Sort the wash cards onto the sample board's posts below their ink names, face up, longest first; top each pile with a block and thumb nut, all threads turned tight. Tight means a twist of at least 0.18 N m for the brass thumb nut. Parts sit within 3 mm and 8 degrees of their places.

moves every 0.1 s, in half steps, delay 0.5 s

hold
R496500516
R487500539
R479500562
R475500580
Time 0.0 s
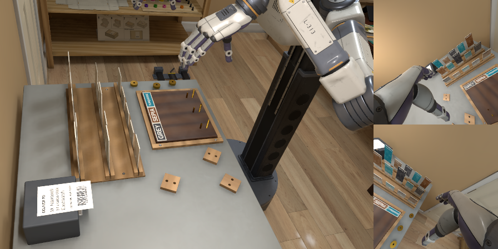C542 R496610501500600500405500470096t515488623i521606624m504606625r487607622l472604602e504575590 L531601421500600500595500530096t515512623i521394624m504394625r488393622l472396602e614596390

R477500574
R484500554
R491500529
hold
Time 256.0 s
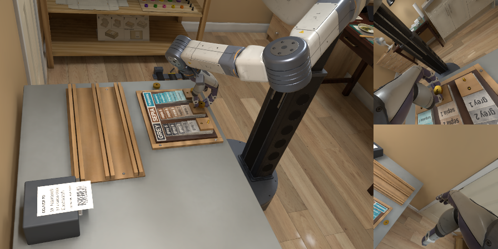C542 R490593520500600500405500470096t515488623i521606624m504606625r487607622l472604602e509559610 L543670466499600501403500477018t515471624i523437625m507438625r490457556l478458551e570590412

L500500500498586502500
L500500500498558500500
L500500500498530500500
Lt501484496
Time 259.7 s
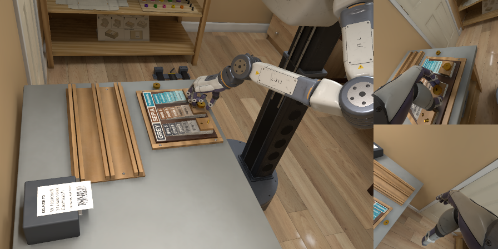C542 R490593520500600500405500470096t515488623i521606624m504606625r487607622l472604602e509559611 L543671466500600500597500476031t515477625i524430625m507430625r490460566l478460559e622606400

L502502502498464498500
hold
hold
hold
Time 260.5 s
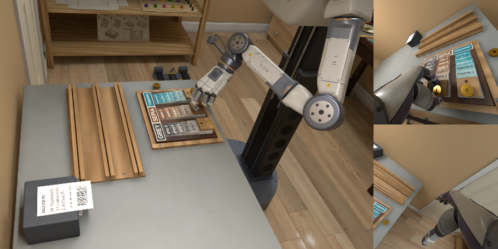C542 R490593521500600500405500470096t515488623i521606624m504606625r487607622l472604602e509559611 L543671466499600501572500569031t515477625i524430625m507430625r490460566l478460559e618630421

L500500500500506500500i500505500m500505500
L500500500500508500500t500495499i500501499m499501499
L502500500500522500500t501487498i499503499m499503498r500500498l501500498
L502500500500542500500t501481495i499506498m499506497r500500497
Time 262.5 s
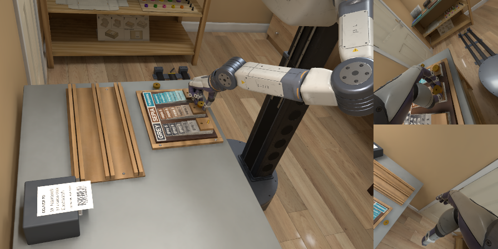C542 R490593520500600500405500470096t515488623i521606624m504606625r487607622l472604602e509559610 L543671466500600499541500409018t516470624i524437625m506437625r490459557l478459551e604587393

L500498502500616498500e408506550
L500498502500614500500
L500498502498614500500
L500498502498614500500e423494557
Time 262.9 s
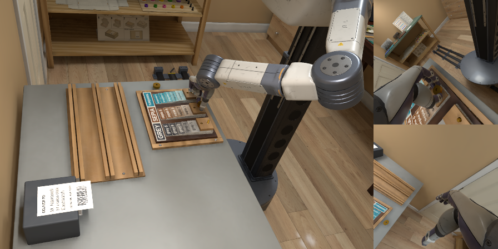C542 R490593520500600500405500470096t515488623i521606624m504606625r487607622l472604602e509559610 L543671466499600500490499400018t516470624i524437625m506437625r490458556l478458551e596588396

L502498502498616500500
L502498502498616500500
L502498502498614500500e448484546
L502498502498614502500
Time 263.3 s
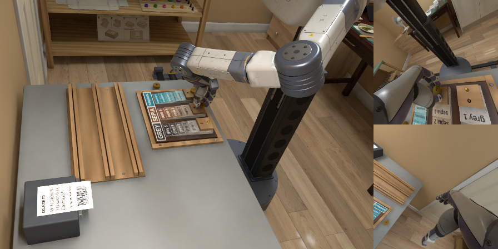C542 R490593520500600500405500470096t515488623i521606624m504606625r487607622l472604602e509559610 L543671466499600501415500447018t516470624i524436625m506437625r490457556l478458551e574590409

L502498502498606502500
L502498500498586500500t498484495
L500498500498560500500
L500498500498530500500
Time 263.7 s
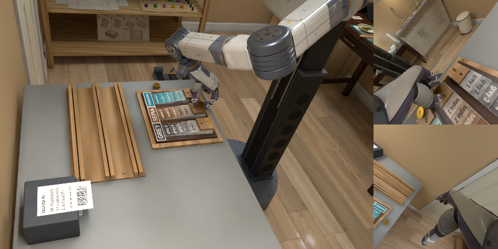C542 R490593521500600500405500470096t515488623i521606624m504606625r487607622l472604602e509559610 L543671466500600501401499517018t516470624i524437625m506437625r490457556l478458551e564588417

Lt499485496i499508498
L502498500t499488496i499506498m501506497
hold
Lm500506498
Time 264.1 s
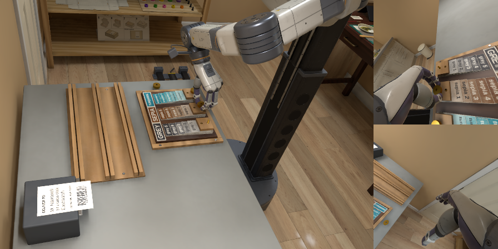C542 R490593521500600500405500470096t515488623i521606624m504606625r487607622l472604602e509559610 L543671466500600501438499579018t515470624i524437625m506437625r490457556l478458551e557584423

Lm500505498
L502496502
hold
hold
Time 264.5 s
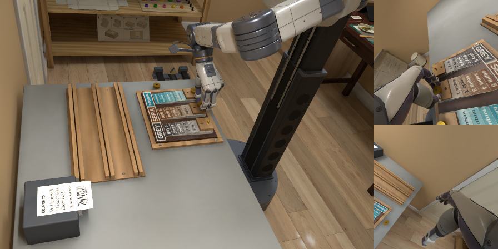C542 R490593520500600500405500470096t515488623i521606624m504606625r487607622l472604602e509559610 L543671466500600500449500586019t514471624i524437625m506437625r490457556l478458551e556584424

L502496500500498500500t500488497
L502496500500492500500t500495499i499503499m500502499
L502496500500478500500t500501500i500499500m500499500e500496498
L500498502500458500500t500503500i500497500m500497500
L500498500500428502500t500504500i500495500m500495500
L500500500500402500500
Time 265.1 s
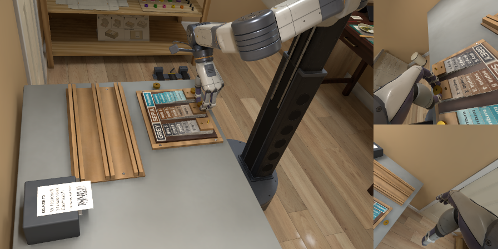C542 R490593520500600500405500470096t515488623i521606624m504606625r487607622l472604602e509559611 L543671466500600500449500586019t514471624i524437625m507437625r490457556l478458551e556584424

L500502498502390500500m500497500r500501502l500501501
L500502498502386500500r500501504l500501504e547518457
L500500498502384500500t501501500r500503504l501502506
L500500500502386500500r500501506
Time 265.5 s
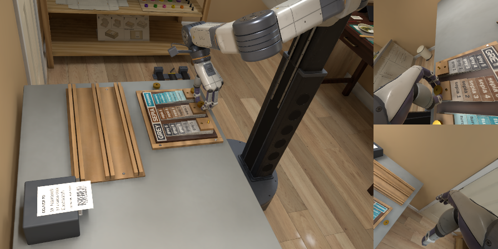C542 R490593521500600500405500470096t515488623i521606624m504606625r487607622l472604602e509559611 L543670466499600500425500566025t514474624i524433625m507433625r490457556l478458551e558585422

L500500500502388500500i500499500l500500502e569506448
L500500498500388500500r500500504l500500502
L500500498500386500500
L502500500502386502500r500500502l501501502e593494448
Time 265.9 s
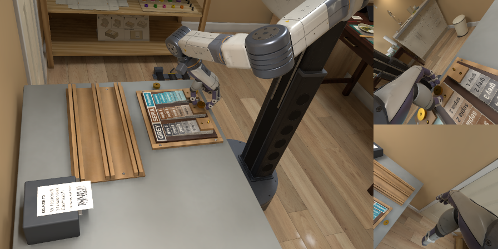C542 R490593520500600500405500470096t515488623i521606624m504606625r487607622l472604602e509559611 L543670466500600500400500501030t514476624i524431625m507430625r490459559l478460553e564588416

L502500500502388502500
L502500500502390502500l500500501
L502500500502400502500e574482470
L500500500500416502500
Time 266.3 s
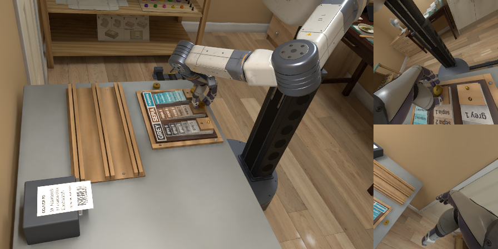C542 R490593520500600500405500470096t515488623i521606624m504606625r487607622l472604602e509559611 L543670466500600499431500427031t515476624i524430625m507430625r490460564l478460558e578590406

L500500502500424502500e548496487
L502500504502426502500e559522495
L504500502502426502500e568544504
L504500500500426500500e565554512
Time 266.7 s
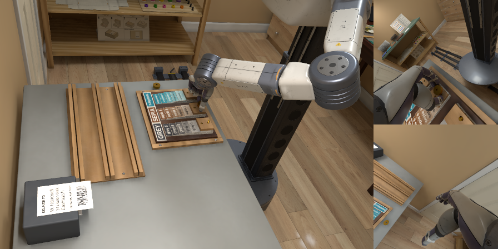C542 R490593520500600500405500470096t515488623i521606624m504606625r487607622l472604602e509559611 L543670466500600500513500401031t515476624i524430625m507430625r490460566l479461559e600587395

L502500500500422500500
L498500500500420502500
L498500502500416502500
L498500502500404500500
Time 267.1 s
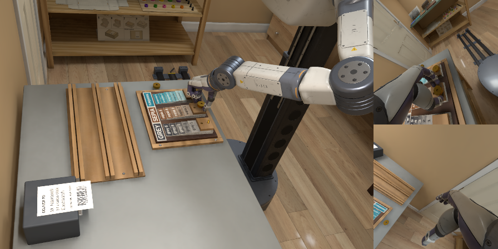C542 R490593521500600500405500470096t515488623i521606624m504606625r487607622l472604602e509559611 L543670466500600500556500417031t515476624i524430625m507430625r490460566l478461559e608588393

L498500500498392500500
L500500500498386500500
L500500502498388500500e476602588
L500500502498408500500
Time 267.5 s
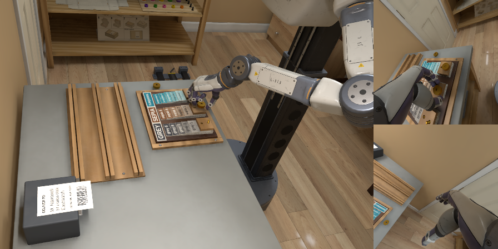C542 R490593520500600500405500470096t515488623i521606624m504606625r487607622l472604602e509559611 L544671466500600501595500467031t515476624i524430625m507430625r490460566l478461559e621602398

L500500502498434500500
L502500502498464498500
hold
hold
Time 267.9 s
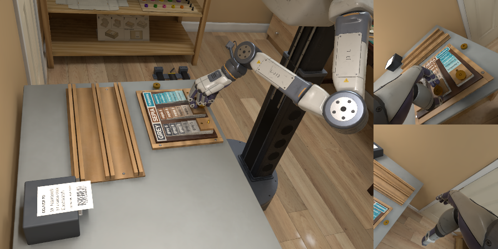C542 R490593520500600500405500470096t515488623i521606624m504606625r487607622l472604602e509559611 L543670466500600501594500535031t515476624i524430625m507430625r490460566l478461559e622617407

hold
hold
hold
L500502500
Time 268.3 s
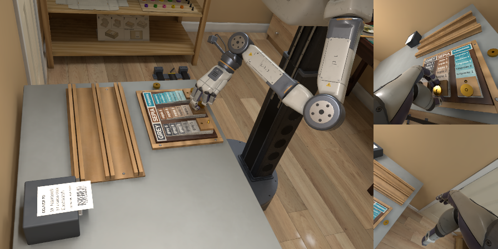C542 R490593521500600500405500470096t515488623i521606624m504606625r487607622l472604602e509559611 L543670466500600501572500569031t515476624i524430625m507430625r490460566l478461559e617630421

hold
L500502500
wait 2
Lt500499500m500501500
L500500500500502500500t500495500i500504500m500505500
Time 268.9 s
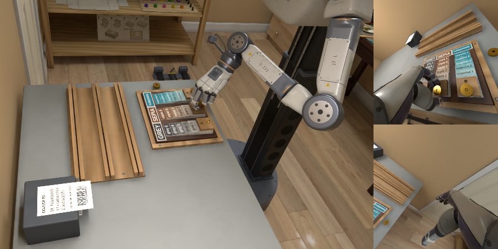C542 R490593521500600500405500470096t515488623i521606624m504606625r487607622l472604602e509559611 L543670466500600500572500569031t515476624i524430625m507430625r490460566l478461559e617630421

L500500500500504500500
L500500500500506500500t500495500i500504500m500505500
Lt500501500i500504500m500505500
L500500500500504500500t500501500i500504500m500501500
L500500500500508500500i500504500
L500500500500524500500
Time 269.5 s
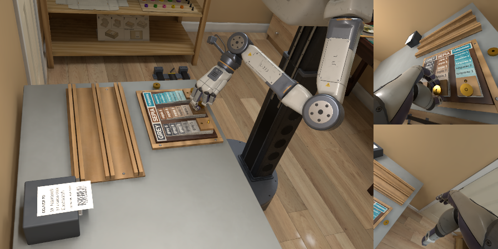C542 R490593520500600500405500470096t515488623i521606624m504606625r487607622l472604602e509559611 L543671466500600500573500568024t515473624i524433625m507434625r490460566l478461559e617629421

L500500500500542500500t500492498i499502499m499505498
L500500500500572500500t501486496i499505498m499508497r500500497l501500498e516434431
L500500500500598500500t501482495i498508497m500509497
L500500500500612500500r500500497l501499497
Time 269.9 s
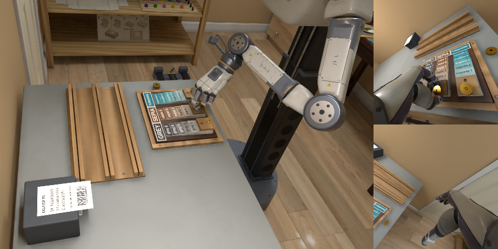C542 R490593520500600500405500470096t515488623i521606624m504606625r487607622l472604602e509559611 L543671466500600500575500566023t515474625i524437625m507436626r490460566l478461559e618629420

L500500500502612500500m500508497r500500497
L500500500502602500500l500500498
L500500500502592500500r500500497l500500498e472424461
L500498500502584500500
